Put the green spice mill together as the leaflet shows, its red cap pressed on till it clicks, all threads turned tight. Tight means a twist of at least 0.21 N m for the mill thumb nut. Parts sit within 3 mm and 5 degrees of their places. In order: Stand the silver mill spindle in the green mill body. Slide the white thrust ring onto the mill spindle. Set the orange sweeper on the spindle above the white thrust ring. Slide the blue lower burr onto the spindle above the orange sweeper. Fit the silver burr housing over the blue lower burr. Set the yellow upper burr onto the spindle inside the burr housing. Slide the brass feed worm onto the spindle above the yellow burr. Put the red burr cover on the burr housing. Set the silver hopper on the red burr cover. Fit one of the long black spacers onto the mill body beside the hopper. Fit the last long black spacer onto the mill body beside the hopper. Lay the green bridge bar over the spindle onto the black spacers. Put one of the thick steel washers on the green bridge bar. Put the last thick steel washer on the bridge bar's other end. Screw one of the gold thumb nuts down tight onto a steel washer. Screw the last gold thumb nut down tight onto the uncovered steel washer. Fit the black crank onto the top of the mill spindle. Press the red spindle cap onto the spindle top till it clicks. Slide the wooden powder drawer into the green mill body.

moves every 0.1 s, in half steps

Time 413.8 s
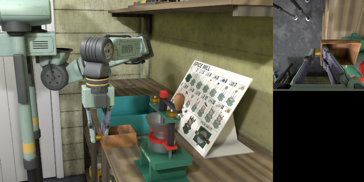C516 R474588431499600501595500531020e502533518

R522568422498502498500e497530434
R515562449
R508554473
R505538491
R502524498
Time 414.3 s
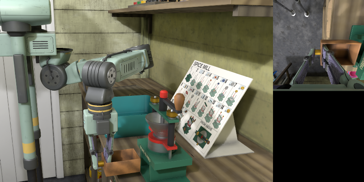C516 R477601421500600500595500530020e502540508

R500514500
R500506500
R500502500
hold
hold
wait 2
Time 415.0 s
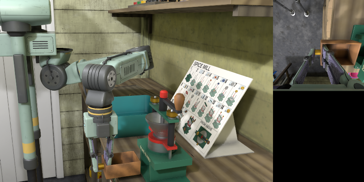C516 R477602421500600500595500530020e502541508

R511510505500502498500
R524518511
R532518514
R534510512498500500500
R525506509
